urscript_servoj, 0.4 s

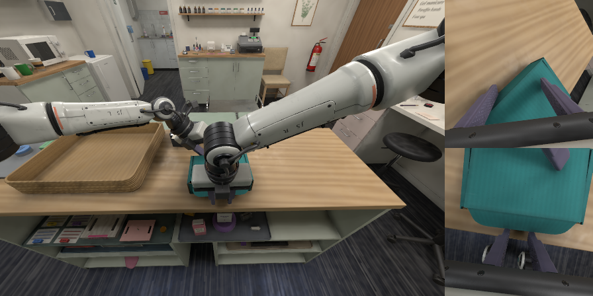R joints 116 8 -117 110 -82 61 -87, 391 4 30, 17 1 -99, 5 -100 0, 39. L joints 96 30 -106 82 -55 48 -168, 546 9 53, 6 -61 -79, -44 -73 53, 93. Torso joints 329. Base. Head 0 41. Camera 154 0 446, 75 0 -66, 0 -100 0
servoj([2.0277, 0.1367, -2.0394, 1.9151, -1.4237, 1.0717, -1.5149]) # right
rq_move(178) # right
servoj([1.6783, 0.5251, -1.8562, 1.4279, -0.9605, 0.8420, -2.9270]) # left
rq_move(70) # left
set_torso([0.329])
set_base([0.000, 0.000, 0.0000])
set_head([0.0014, 0.7203])

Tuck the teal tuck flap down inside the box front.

servoj([2.1109, 0.0646, -2.1145, 2.0346, -1.6823, 1.0093, -1.2260]) # right
servoj([1.6840, 0.5254, -1.8548, 1.4290, -0.9605, 0.8454, -2.9199]) # left
set_base([0.000, 0.000, 0.0003])
set_head([0.0028, 0.7205])
